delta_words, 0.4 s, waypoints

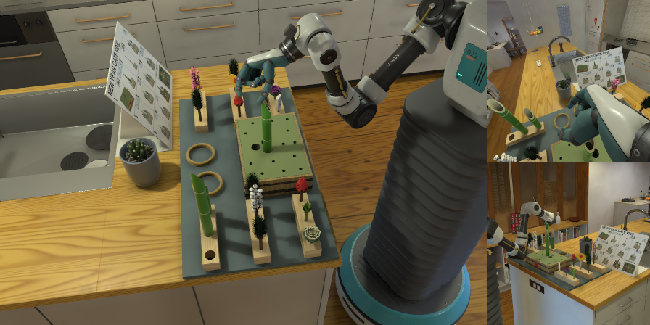R -24 722 894, -34 74 -58, -87 -1 50, 28, tips 15 17 124, 15 76 125, 6 44 74, -10 41 66, -21 39 59. Base. Camera 1054, -4 74 67, 100 6 0

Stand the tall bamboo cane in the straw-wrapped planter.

R left 83 down 3 near 148 tipnear 4 cw 12 tipleft 2 close 1t500500500m500500499r500500500l501500500 B500500500
